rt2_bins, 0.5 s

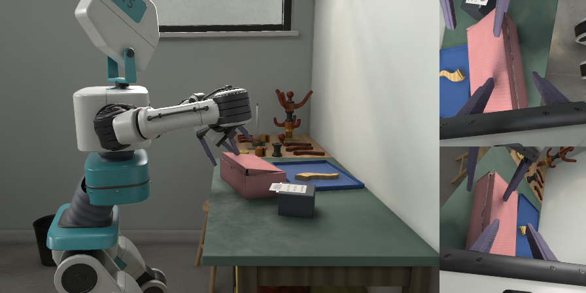R 481 78 969, 59 56 -58, 70 -1 71, 64. L 448 180 896, 35 -41 -84, -94 -8 -35, 92. Base. Camera 92 -1241 1270, 22 95 -22, 97 -23 -1

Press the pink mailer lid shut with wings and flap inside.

0 152 49 115 134 86 81 128 126 128 116 128 128 128 72 128 128 128
